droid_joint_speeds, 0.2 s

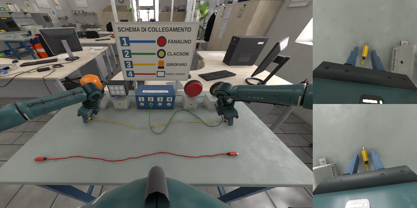R joints 101 48 -123 90 -103 85 -46, 495 -392 16, -1 -47 -88, -100 1 1, 37. L joints 77 51 -88 91 58 -98 123, 509 380 17, 6 47 -88, 99 -12 0, 38. Torso joints 363. Base. Head 0 40. Camera 114 0 450, 77 0 -64, 0 -100 0

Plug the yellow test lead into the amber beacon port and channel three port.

[-0.03, -0.03, 0.00, -0.05, 0.00, -0.03, -0.02, 0.66, -0.03, -0.03, -0.01, -0.05, -0.02, 0.03, -0.01, 0.66, -0.001, 0.000, 0.000, 0.00, 0.00, 0.00]
